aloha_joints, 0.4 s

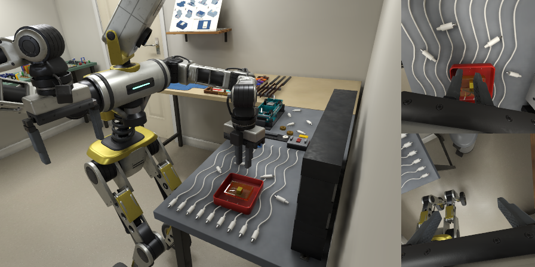R joints 3 114 24 119 -55 101 -143, 296 -338 258, 0 0 -100, 0 -100 0, 110. L joints 83 15 -77 79 -100 100 -33, 492 41 79, 1 0 -100, 100 -9 1, 22. Torso joints 341. Base. Camera 825 -531 510, -59 68 -45, 78 63 -7
[1.441, 0.269, -1.338, 1.380, -1.740, 1.739, -0.574, 0.20, 0.058, 1.984, 0.424, 2.071, -0.967, 1.756, -2.504, 1.00, 0.341, 0.000, 0.000, 0.000]

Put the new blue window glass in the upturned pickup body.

[1.405, 0.593, -1.329, 1.683, -1.695, 1.735, -1.026, 0.20, 0.058, 1.984, 0.424, 2.072, -0.968, 1.756, -2.504, 1.00, 0.341, 0.000, 0.000, 0.000]
